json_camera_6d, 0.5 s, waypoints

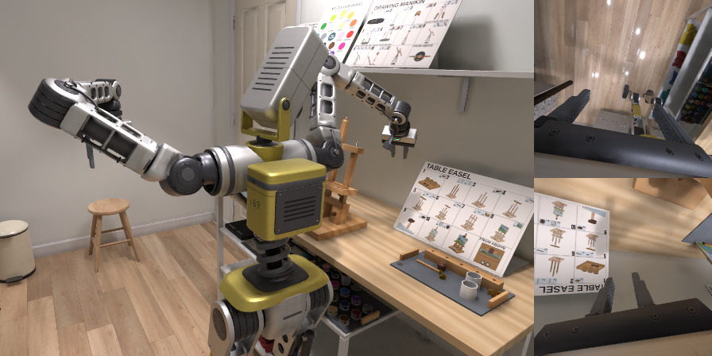R 492 -89 1355, 27 60 75, -87 -19 46, 32. L -459 -49 1093, -3 96 29, 84 -13 52, 110. Base. Camera 612, 3 -96 -29
{"right": {"position": [0.492, -0.089, 1.355], "rotation": [-0.418, 0.776, -0.473, -0.868, -0.187, 0.460], "gripper": 0.032}, "left": {"position": [-0.459, -0.049, 1.093], "rotation": [-0.534, -0.258, 0.805, 0.845, -0.133, 0.518], "gripper": 0.110}, "base": [0.000, 0.000, 0.000]}

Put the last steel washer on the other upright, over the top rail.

{"right": {"position": [0.493, -0.089, 1.354], "rotation": [-0.418, 0.776, -0.473, -0.868, -0.188, 0.459], "gripper": 0.032}, "left": {"position": [-0.458, -0.050, 1.092], "rotation": [-0.534, -0.261, 0.804, 0.845, -0.133, 0.518], "gripper": 0.110}, "base": [-0.030, 0.000, -0.006]}
